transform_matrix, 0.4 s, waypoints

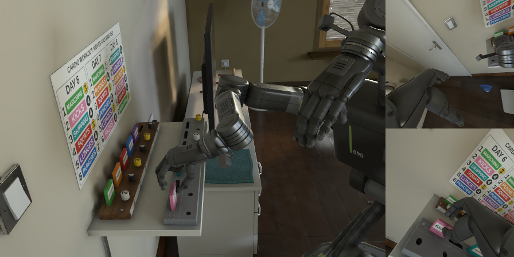R 695 -185 944, 28 -20 -94, 77 -54 34, 27, tips 15 26 125, 23 68 125, 6 67 126, -10 40 66, -22 39 60. L 508 113 1179, 0 0 -100, -100 0 0, 96, tips 15 12 123, 21 -106 124, 4 -106 125, -13 -107 122, -28 -104 102. Base. Camera 1011 503 1501, -44 -77 -46, -85 52 -7
right matrix: 0.576 0.767 0.283 0.695 0.817 -0.542 -0.196 -0.185 0.002 0.344 -0.939 0.944; gripper: 0.027; thumb: 0.015 0.026 0.125; index: 0.023 0.068 0.125; middle: 0.006 0.067 0.126; ring: -0.010 0.040 0.066; little: -0.022 0.039 0.060
left matrix: 0.001 -1.000 -0.002 0.508 -1.000 -0.001 0.000 0.113 0.000 0.002 -1.000 1.179; gripper: 0.096; thumb: 0.015 0.012 0.123; index: 0.021 -0.106 0.124; middle: 0.004 -0.106 0.125; ring: -0.013 -0.107 0.122; little: -0.028 -0.104 0.102
base: 0.000 0.000 0.000

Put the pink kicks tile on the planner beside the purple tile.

right matrix: 0.576 0.767 0.282 0.695 0.818 -0.541 -0.196 -0.186 0.003 0.344 -0.939 0.939; index: 0.023 0.068 0.126; middle: 0.006 0.068 0.126; little: -0.021 0.039 0.060
left matrix: 0.001 -1.000 -0.002 0.509 -1.000 -0.001 0.001 0.113 -0.001 0.002 -1.000 1.179
